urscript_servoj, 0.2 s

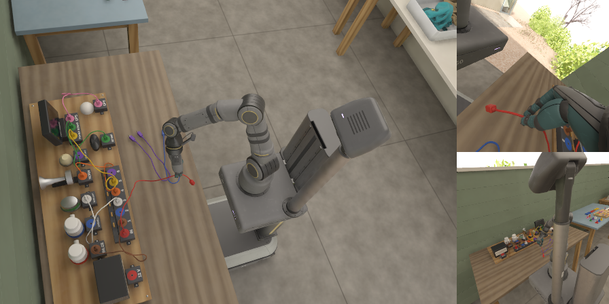R joints 72 24 42 114 20 65 -118, 360 -96 145, -6 1 -100, 20 98 0, 0, tips 15 32 106, 17 44 106, 6 38 53. Torso joints 578. Base. Camera 609 500 1556, -30 -40 -87, -93 32 17
servoj([1.2505, 0.4113, 0.7400, 1.9965, 0.3508, 1.1284, -2.0675])
rq_move(255)
set_thumb([0.015, 0.032, 0.106])
set_index([0.017, 0.044, 0.106])
set_middle([0.006, 0.038, 0.053])
set_torso([0.578])
set_base([0.000, 0.000, 0.0000])

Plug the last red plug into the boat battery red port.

servoj([1.2142, 0.3431, 0.7784, 2.0079, 0.4360, 1.1149, -1.9513])
set_thumb([0.014, 0.046, 0.101])
set_index([0.016, 0.030, 0.100])
